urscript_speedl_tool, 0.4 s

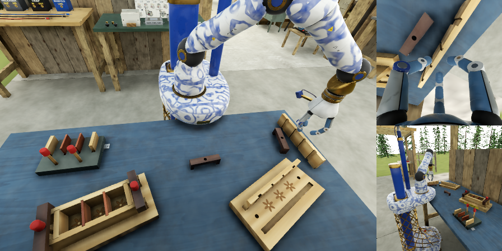R 499 476 465, 0 100 1, 98 -1 19, 36, tips 0 -26 147, 23 13 146, -23 13 147. Base. Camera 570, 3 72 69, 100 -4 0

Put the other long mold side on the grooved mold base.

speedl(in_tool([-0.009, 0.000, 0.072, 0.00, 0.00, 0.00]), a=5)
rq_move(189)
set_thumb([0.000, 0.000, 0.000])
set_index([0.000, 0.000, 0.000])
set_middle([0.000, 0.000, 0.000])
set_base([0.000, 0.000, 0.000])
